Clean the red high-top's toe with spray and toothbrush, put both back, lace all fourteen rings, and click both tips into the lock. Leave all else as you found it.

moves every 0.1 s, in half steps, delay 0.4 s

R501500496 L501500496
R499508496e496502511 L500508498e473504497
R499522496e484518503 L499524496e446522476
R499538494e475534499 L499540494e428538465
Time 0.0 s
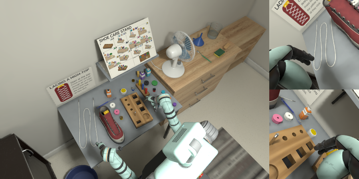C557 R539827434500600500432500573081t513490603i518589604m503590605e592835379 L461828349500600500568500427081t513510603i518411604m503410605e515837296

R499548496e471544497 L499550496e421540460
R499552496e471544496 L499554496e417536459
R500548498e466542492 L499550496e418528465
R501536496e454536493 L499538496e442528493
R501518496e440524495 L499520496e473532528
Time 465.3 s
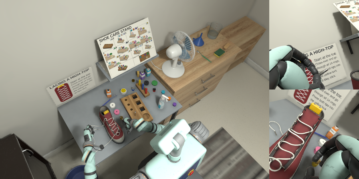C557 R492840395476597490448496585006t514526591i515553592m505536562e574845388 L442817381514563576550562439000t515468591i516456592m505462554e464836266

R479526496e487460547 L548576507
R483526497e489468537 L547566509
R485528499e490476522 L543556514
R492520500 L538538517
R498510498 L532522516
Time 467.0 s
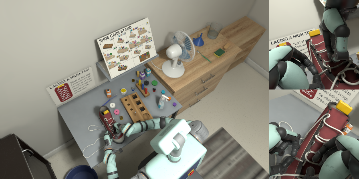C557 R476850391478597488452500588006t514526591i515553592m505536562e565833398 L467854388514563576550562439000t515469591i516456592m505462554e494854268

R505502495520494510500 L506500501495508493500
R503506495518494509500 L509500502
R502508498511496506500 L513498504
R502508500509498504500 L515498505
R502508500509498504500 L515498505
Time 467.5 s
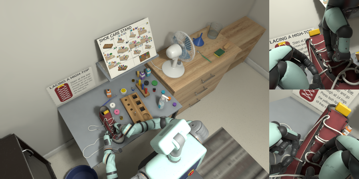C557 R476850391475597492451494587006t514526591i515553592m505536562e566833399 L467854388517564575550560437000t515469591i516456592m505462554e492853268

R500508498509496504500 L515496505
R500508498507496505500 L513498504
R502506500505498503500 L509500502
L506500501
hold
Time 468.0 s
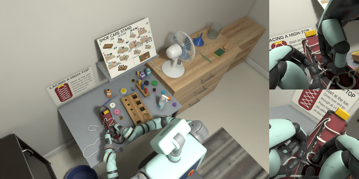C557 R475852391470595503449481584006t514526591i515553592m505536562e567833400 L470854389519565574550558436000t515469591i516456592m505462554e492853269

hold
Rt500503500i500497500
Rt500505500i501494500
hold
Ri501494500
Rt500503500i500494499
Ri500494499
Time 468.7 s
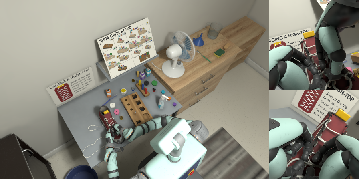C557 R475853392468595505448478583006t515526591i515552592m505536562e568833401 L471853390519564574550558436000t515469591i516456592m505462554e493854270

Rt500503500i500497499
Rt500500499
Rt501501498i501497498m500500499
Rm500500498
Rt501503499i501496498m500500497
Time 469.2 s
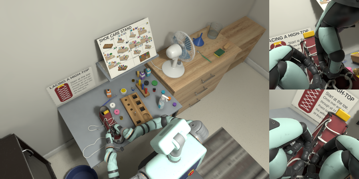C557 R475853392468595505448478583000t515532591i516544592m505536562e568833401 L471853390519564574550558436000t515469591i516456592m505462554e493854270

Rt500503499 Lt500497499i500503499
Rm500500497 Lt500499500i500501500
Lt500501500i500499500
Lt500501500i500498500
Rm500501498 Lt500502500i500497500
